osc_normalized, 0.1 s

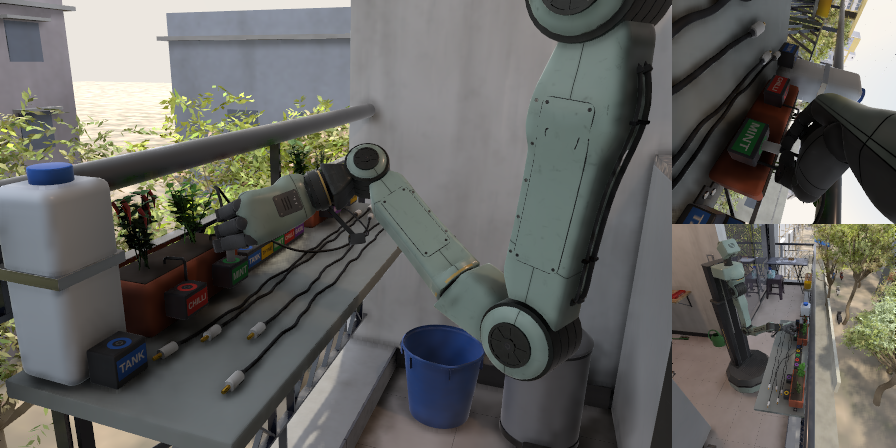R 571 152 93, 87 23 -43, -25 97 1, 0, tips 20 48 127, 25 65 130, 8 53 76, -14 52 68. Base. Camera -155 613 371, 68 -68 -28, -70 -71 0

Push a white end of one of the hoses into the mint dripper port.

[0.000, 0.000, 0.000, 0.000, 0.000, 0.000, 0.99, -0.006, -0.024, 0.015, -0.006, 0.022, 0.013, 0.000, 0.000, 0.006, 0.000, 0.000, 0.000, 0.000, 0.000, 0.000]
